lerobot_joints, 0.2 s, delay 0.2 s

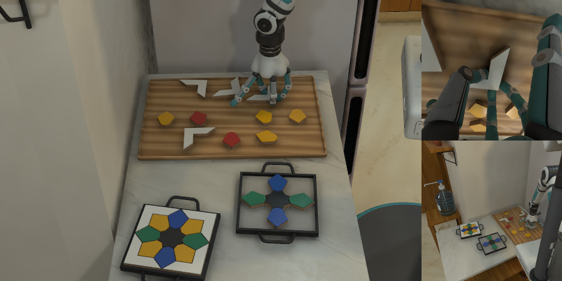R joints 13 37 116 2 29 -157, 505 -100 24, -3 2 -100, -79 61 4, 29, tips 0 -22 148, 109 -35 133, 13 18 148, -13 19 148, -111 -36 130. Torso joints 675. Base. Camera 347 1320 1138, 17 -72 -67, -98 -20 -4
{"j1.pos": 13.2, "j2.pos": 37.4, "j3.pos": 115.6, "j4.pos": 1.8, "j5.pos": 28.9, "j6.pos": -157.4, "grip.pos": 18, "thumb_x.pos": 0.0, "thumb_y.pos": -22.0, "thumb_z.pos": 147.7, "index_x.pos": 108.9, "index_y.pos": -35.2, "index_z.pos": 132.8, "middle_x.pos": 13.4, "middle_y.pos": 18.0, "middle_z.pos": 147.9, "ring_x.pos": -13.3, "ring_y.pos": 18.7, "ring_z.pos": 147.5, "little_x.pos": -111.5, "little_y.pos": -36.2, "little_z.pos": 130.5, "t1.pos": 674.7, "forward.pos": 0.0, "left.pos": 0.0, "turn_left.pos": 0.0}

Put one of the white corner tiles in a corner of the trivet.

{"j1.pos": 13.2, "j2.pos": 36.5, "j3.pos": 115.9, "j4.pos": 1.8, "j5.pos": 29.5, "j6.pos": -157.3, "grip.pos": 8, "thumb_x.pos": 0.0, "thumb_y.pos": -15.0, "thumb_z.pos": 143.8, "index_x.pos": 105.0, "index_y.pos": -33.8, "index_z.pos": 136.0, "middle_x.pos": 9.2, "middle_y.pos": 12.9, "middle_z.pos": 145.0, "ring_x.pos": -9.6, "ring_y.pos": 14.5, "ring_z.pos": 144.6, "little_x.pos": -105.0, "little_y.pos": -34.1, "little_z.pos": 136.4, "t1.pos": 674.7, "forward.pos": -0.1, "left.pos": 0.0, "turn_left.pos": 0.0}
